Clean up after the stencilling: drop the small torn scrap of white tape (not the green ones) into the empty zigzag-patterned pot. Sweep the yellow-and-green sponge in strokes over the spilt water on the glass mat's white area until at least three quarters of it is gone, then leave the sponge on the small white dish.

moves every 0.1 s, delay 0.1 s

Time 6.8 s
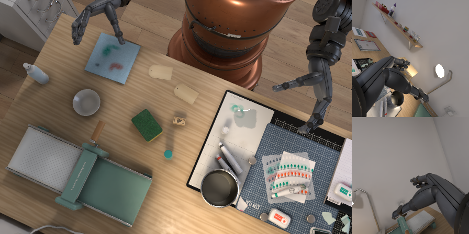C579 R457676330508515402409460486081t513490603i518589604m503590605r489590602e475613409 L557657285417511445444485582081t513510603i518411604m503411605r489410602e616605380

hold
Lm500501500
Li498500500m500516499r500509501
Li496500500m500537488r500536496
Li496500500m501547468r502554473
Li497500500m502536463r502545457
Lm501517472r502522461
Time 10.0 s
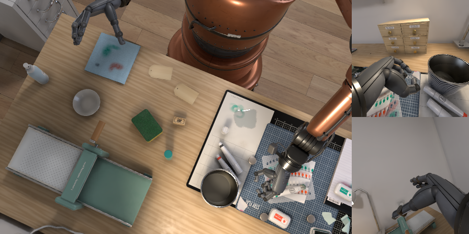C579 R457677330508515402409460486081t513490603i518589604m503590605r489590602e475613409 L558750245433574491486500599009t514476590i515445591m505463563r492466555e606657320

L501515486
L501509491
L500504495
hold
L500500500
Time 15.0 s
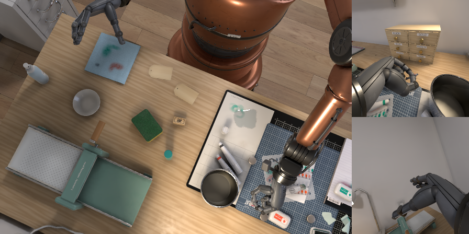C579 R457676330508515402409460486081t513490603i518589604m503590605r489590602e475613410 L555743234432570478469500595000t515470591i516460591m505462553r491464547e595658319

hold
hold
hold
hold
hold
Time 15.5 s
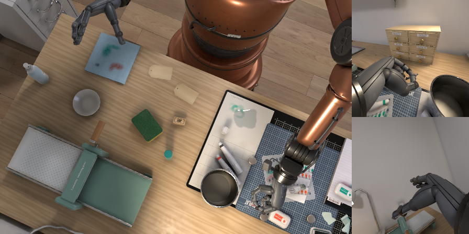C579 R457676330508515402409460486081t513490603i518589604m503590605r489590602e475613410 L555743234431569478469500595000t515470591i516460591m505462553r491464547e596658319

hold
L495499502
L488498504e485495501
L479498507500499500500
L471499510499498501500
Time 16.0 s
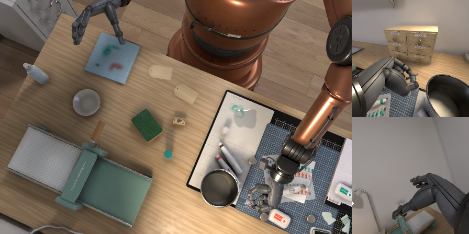C579 R457676330508515402409460486081t513490603i518589604m503590605r489590602e475613409 L551742235431569478469500595000t515470591i516460591m505462553r491464547e593657319

L466502513499495502500
L465503514498491504500
L468505513497489505500
L473506511497489505500
L481505507498491504500
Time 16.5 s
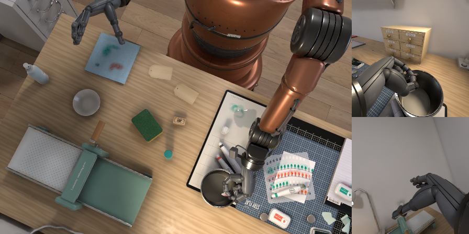C579 R457677330508515402409460486081t513490603i518589604m503590605r489590602e475613409 L534744242430564466457500590000t515470591i516460591m505462553r491464547e573655322

L489504505499494503500
L495502503t500498498i500500498m500500502r500501502
Lt499505501i498489501m500503504r500501504
Lt499509501i498483501m500501508r500503506
Lt499510502i498483501r500502507
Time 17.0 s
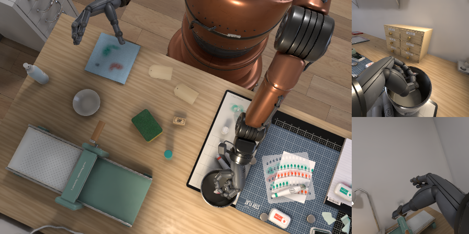C579 R457676330508515402409460486081t513490603i518589604m503590605r489590602e475613409 L529745244431560461450500587000t515472590i516454591m505464556r491465549e565657324

Li499490500r500501505
Lt500503499m500499503
hold
Lt500500499m500500501
hold
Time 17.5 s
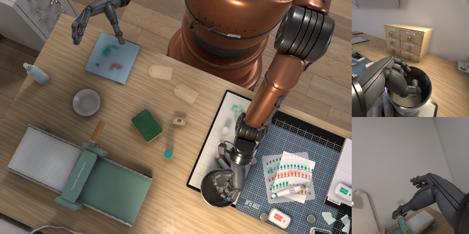C579 R457676330508515402409460486081t513490603i518589604m503590605r489590602e475613409 L529745243431561461451500587015t514480591i514441592m505463563r491466555e565657324

hold
R501505498501499500500t500504501i500498501m500499500r500496500 L503497501
R502513496503497500500t500515503i500492502m500495500 L507493503
R503524493506495500500t500505501i500497501m500498500 L513489505
R504534490509492500500t500499500m500497500 L519486507500499500500t499506500i499494500
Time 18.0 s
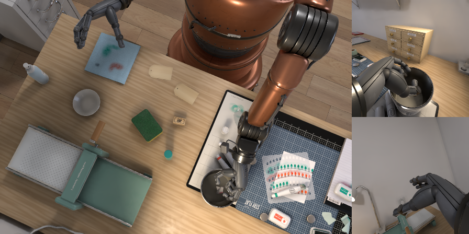C579 R458681329511518402410461482076t513497605i518584606m503587605r490586602e474614407 L531743244431560461451500587015t514480591i514441592m505463562r491466555e566656324

R505543486511490500500m500499500 L527483508500498500500t499513505i499484507e514479504
R505549485512489500500 L535482509500498500500t499517511i498480513e519477505
R506551484513489500500 L542483510499496501500t499517512i499485511
R506551484513489500500 L548486511499495501500
R506551484513488500500 L551489510500494501500
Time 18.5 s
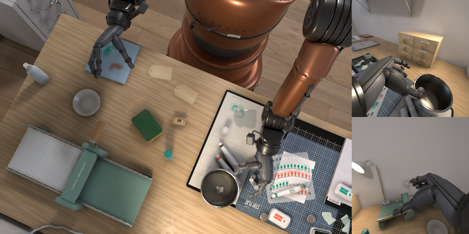C579 R461703322528536411415467460080t512493604i518586605m503586605r490586602e469625394 L547736248432560457447500585042t513497601i512420603m505463562r491466555e576645326

R507552483513488500500 L553491509500493500500
R507550483513490500500e499528474 L554493509500492500500
R507548482512491500500e501528474 L555493509500492501500
R509543480509492500500e502529476 L555493509499493501500
R509538480506494500500e503529478 L554493509499493501500
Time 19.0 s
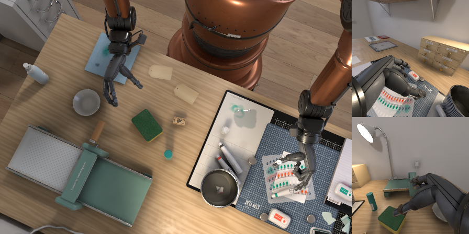C579 R465734313546556431426480436080t513493604i518586605m503586605r490586602e466641380 L579730253438559448435500576048t512502604i512420605m505463562r491466555e591637328

R509531481504497500500 L552493509500493501500
R509522482 L549493509500493500500
R507514487 L542495508499494500500
R504508492 L533496505499495500500e512498504
R502504497 L522497504500497500500e507498503
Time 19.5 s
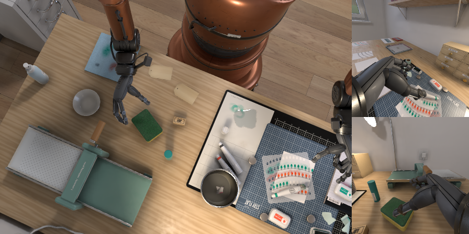C579 R470748304549559435429484432080t513493604i518586605m503586605r490586602e468653371 L605727257445558440426500568048t512502604i512420605m505463562r491466555e605634331

L514497503500498500500e505498502
R500499500 L508498501
L502500500
hold
hold
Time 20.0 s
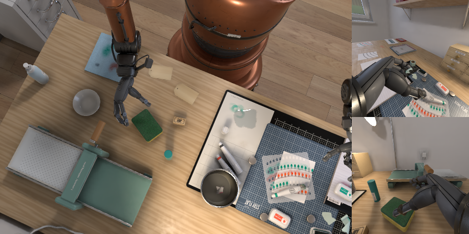C579 R470748303548559435429483432080t513493604i518586605m503586605r490586602e468654370 L611727258446558438425500566048t512502604i512420605m505463562r491466555e607633332

hold
hold
R502504498
R505509495
R509516491
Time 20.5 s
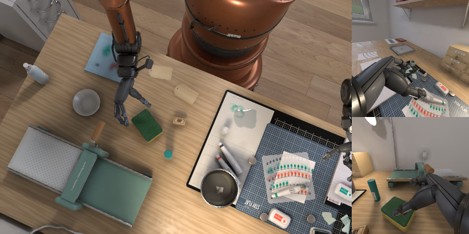C579 R471750303548559435429483432080t513493604i518586605m503586605r490586602e468655370 L610727258446558438425500566048t512502604i512420605m505463562r491466555e607633332

R512521488
R512524488
R510524490
R507521492
R505517495
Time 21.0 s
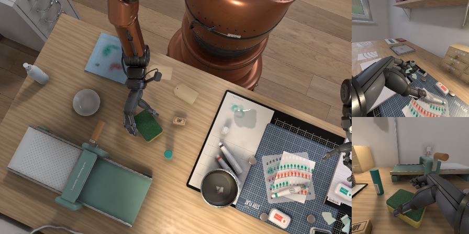C579 R476761297549559435429484432080t513493604i518586605m503586605r490586602e471666365 L610727258446558438425500566048t512502604i512420605m505463562r491466555e607633332

R503512497
R501507498
R501503499
hold
R500500500
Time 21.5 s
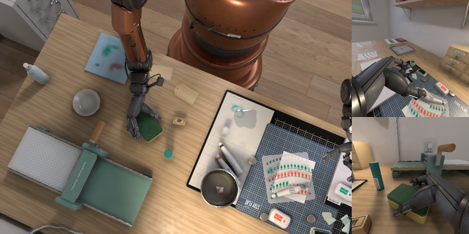C579 R477766295548559435429484432080t513493604i518586605m503586605r490586602e472672363 L610727258446558438425500566048t512502604i512420605m505463562r491466555e607633332

Rt500506500i500495500m500494500r500494500
Rt500512500i500489500m500488500r500488500
Rt500511500i500489500m500488500r500488500
Rt500510500i500490500m500488500r500488500
Rt500504500i500495500m500495500r500495500
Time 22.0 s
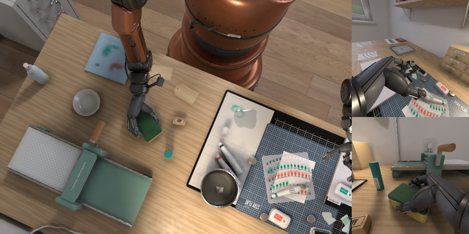C579 R477766295548559435429484432060t513503605i518575606m503575605r490574602e472672363 L610727258446558438425500566048t512502604i512420605m505463562r491466555e607633332

Rt500505500m500495500r500495500
Ri500497500m500496500
Ri500496500
Rt500505500
hold
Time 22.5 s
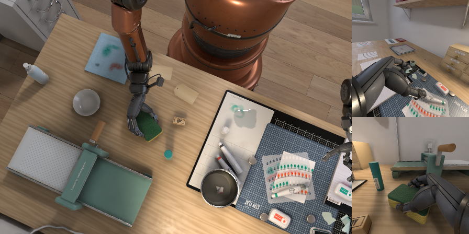C579 R477766295548559435429483432053t513505605i518570606m503570606r490570602e472672363 L610727258446558438425500566048t512502604i512420605m505463562r491466555e607633332

hold
Rt500504500r500495500
Rt500508500i500496500m500497500
Rt500513499i500493499m500496499r500495500
Rm500496499
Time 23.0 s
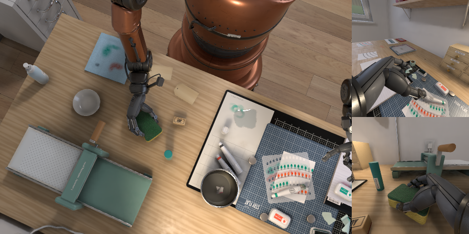C579 R477766295548559435429483432050t513507605i518569606m503569606r489568603e472672363 L610727258446558438425500566048t512502604i512420605m505463562r491466555e607633332

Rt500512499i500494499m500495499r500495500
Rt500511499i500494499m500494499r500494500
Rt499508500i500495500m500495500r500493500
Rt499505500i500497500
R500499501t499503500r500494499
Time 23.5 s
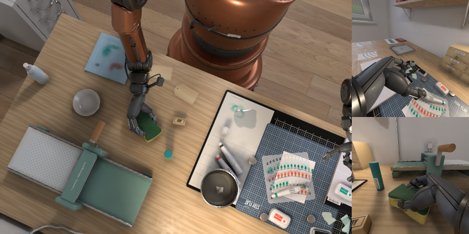C579 R477766295548559435429483432040t514512604i518564605m503565605r489565603e472672363 L610727258446558438425500566048t512502604i512420605m505463562r491466555e607633332

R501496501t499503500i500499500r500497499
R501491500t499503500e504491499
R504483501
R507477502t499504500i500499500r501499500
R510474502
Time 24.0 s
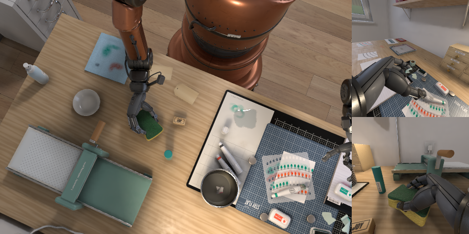C579 R478761296548559435429484432044t513508605i518564605m503565605r489563603e473668363 L610727258446558438425500566048t512502604i512420605m505463562r491466555e607634332

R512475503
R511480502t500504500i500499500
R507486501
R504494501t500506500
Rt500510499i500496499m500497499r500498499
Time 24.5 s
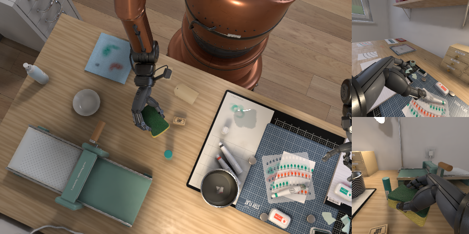C579 R483751296548559435429483432045t513507605i518565605m503565605r490564603e475657365 L610727258446558438425500566048t512502604i512420605m505463562r491466555e607633332

Rt500513498i500495499m500496499
hold
Rt499508499i500497500
Rt499505500i500498500m500497500r500499500
Rt499504500i500499500
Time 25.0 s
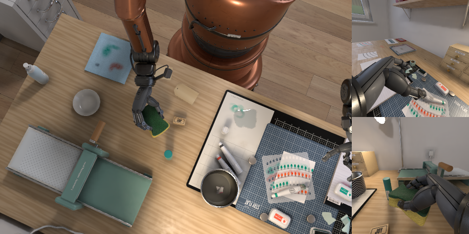C579 R483751297548559435429483432039t514512604i518563605m503564605r489564602e475657365 L610727258446558438425500566048t512502604i512420605m505463562r491466555e607633332

R503499501t499504500m500498500
R509499503500499500500t499504500
R519499506500497501500t499504500i500499500
R530500509500496501500t499504500
R541500513500495500500e517497492
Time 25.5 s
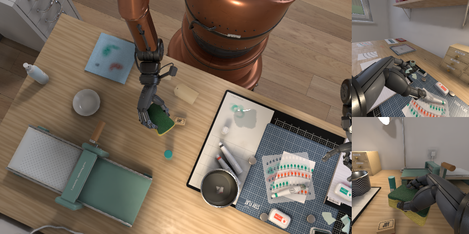C579 R489751298550559436431483430043t513509605i518564605m503564606r489565603e477657364 L610727258446558438425500566048t512502604i512420605m505463562r491466555e607633332

R548499515500494500500i500499500e521497491
R552499516501493500500t500505500e523499491
R553500516501493500500r500499500
R553501516500493500500
R551503516500493500500t499505500i500499500
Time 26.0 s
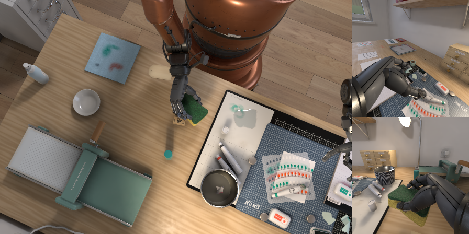C579 R516751306557560443439483422044t513508605i518564605m503564606r489565603e487656359 L610727258446558438425500566048t512502604i512420605m505463562r491466555e607633332

R547508515500495500500
R544514514500496500500
R538519512
R531523510e526525490
R523523508e521526493
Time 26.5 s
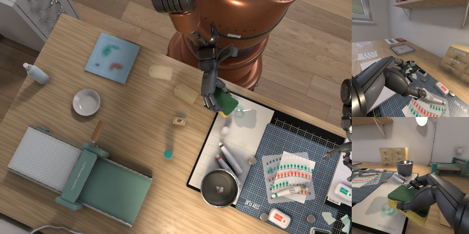C579 R540757314561560447445484418044t513507605i518564605m503564606r489565603e500663354 L610727258446558438425500566048t512502604i512420605m505463562r491466555e607633332

R516519505
R509513503
R504508501
R501505501
R500503500r500499499
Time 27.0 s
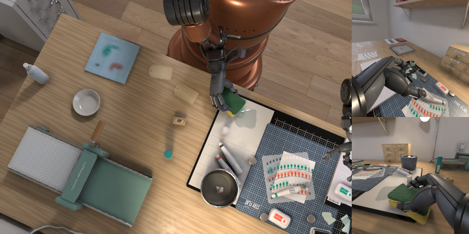C579 R546765315561559447445483418045t513507605i518565605m503565606r489565603e507673351 L610727258446558438425500566048t512502604i512420605m505463562r491466555e607634332

hold
hold
R501501500r501500500
R505501499
R510501496
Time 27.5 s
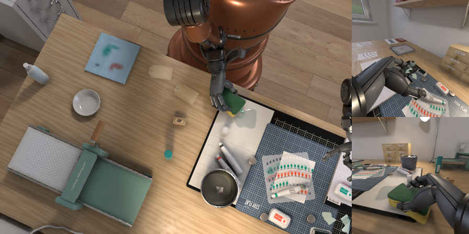C579 R546765315561559447445483418045t513507605i518565605m503565606r490566602e507674351 L610727258446558438425500566048t512502604i512420605m505463562r491466555e607634332

R519501492r499500500
R527501489
R533501486
R534501485
R526501488
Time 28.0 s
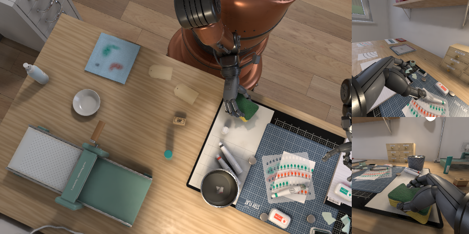C579 R558765310561559447445483418045t513508605i518565605m503565606r489567602e513675351 L610727258446558438425500566048t512502604i512420605m505463562r491466555e607634332

R514501492
R496501498
R482501503
R474501504t499506500
R474501502t499510499i499496499m500496499
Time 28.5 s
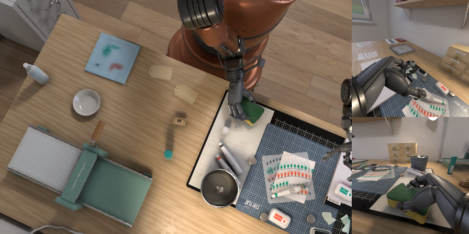C579 R559765308561559447445483418045t514507605i518565605m503565606r489567602e515675351 L610727258446558438425500566048t512502604i512420605m505463562r491466555e607634332

R487501497t499511499i499495499
R502501490t499511499
R514500485t499508499i500497500e513499500 L501500500
R518500485t499506500i500498500e516500500
R510501491t499505500m500497500e508500500
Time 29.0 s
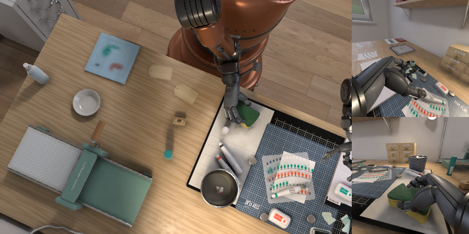C579 R558765304561560447445483418041t514510604i517564605m504564605r489567602e513675351 L610727258446558438425500566048t512502604i512420605m505463562r491466555e607634332

R497501498t499504500i500498500e499499500
R488501503i500499500m500498500e492498500
R484501504t499505500e488498500
R492501499t499505500e495499500
R504500493e503500500
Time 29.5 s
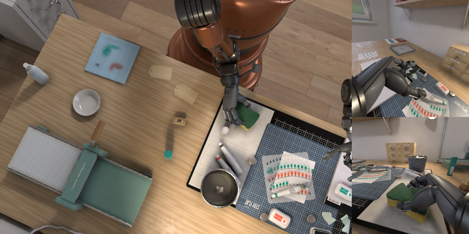C579 R556766304561560447445484418044t514508605i518565605m504565606r489567602e513674351 L611727258446558438425500566048t512502604i512420605m505463562r491466555e607634332

R510500490t499505500e506501500
R508500492e505501500
R496500502e498498500
R485498511e489496500
R480492515
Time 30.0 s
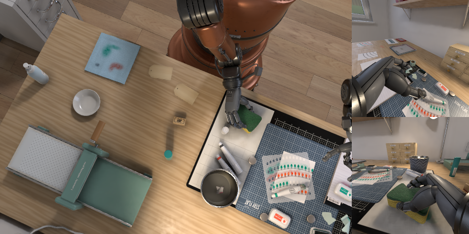C579 R557765302561560448445484418045t514507605i518565605m504565606r489567602e515674351 L611727258446558438425500566048t512502604i512420605m505463562r491466555e607634332

R479485516
R481477513500501500500
R480472509500503500500
R472474505500507500500
R464479503500510500500
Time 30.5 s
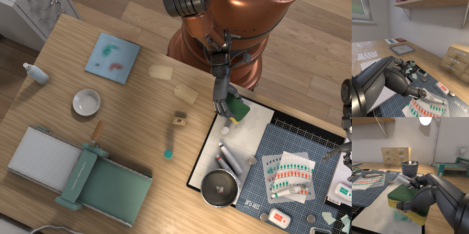C579 R546755308559560446443484420045t514507605i518565605m503565606r489567602e506664353 L611727258446558438425500566048t512502604i512420605m505463562r491466555e607633332

R459484501500512500500
R459488499500512500500
R468493499500510500500
R480495499500506500500
R491498500
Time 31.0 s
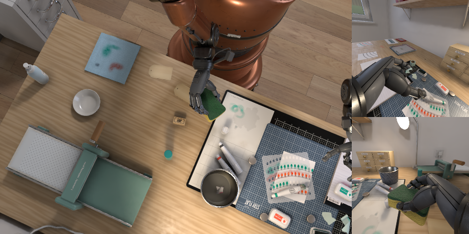C579 R526748308547560435428484432045t514507605i518565605m503565606r489567602e496656356 L610727258446558438425500566048t512502604i512420605m505463562r491466555e607633332

R497499500500501500500
hold
hold
R495500501500501501500
R487500502500503500500
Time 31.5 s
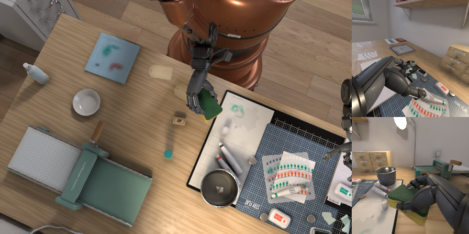C579 R524748308546560435427484434045t514507605i518565605m503565606r489567602e495656357 L611727258446558438425500566048t512502604i512420605m505463562r491466555e607633332

R476500503500506500500
R466501504499509500500
R456501505499512500500
R448501506500513500500e480499508
R446501506500514500500e479499509
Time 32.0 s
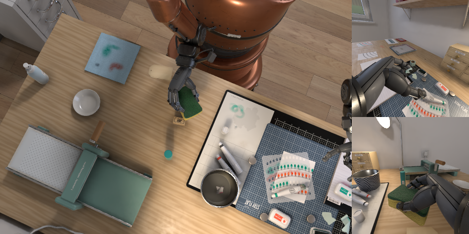C579 R507748310535560428418483446045t514507605i518565605m503565606r489567602e488656359 L611727258446558438425500566048t512502604i512420605m505463562r491466555e607633332

R445502506499514500500e478500509
R445501506499514500500
R446501506499514500500
R446501506500515500500
R446501506500515500500
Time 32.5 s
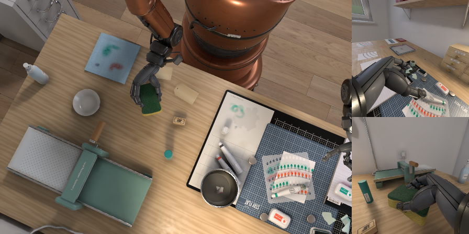C579 R479749313517559421407483467045t514507605i518565605m503565606r489567602e476656364 L611727258446558438425500566048t512502604i512420605m505463562r491466555e607633332

R445501505499514500500
R446502505499514500500
R448502504500513500500
R451504503500510500500
R454506501500508500500
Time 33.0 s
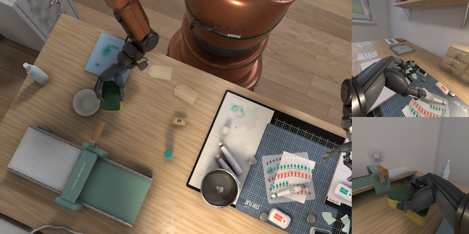C579 R446751316495559419402483494045t514507605i518565605m503565606r489567602e467656370 L611727258446558438425500566048t512502604i512420605m505463562r491466555e607634332

R459509499500505500500
R466511497500503500500
R473512496
R482512497500500500500
R489510499
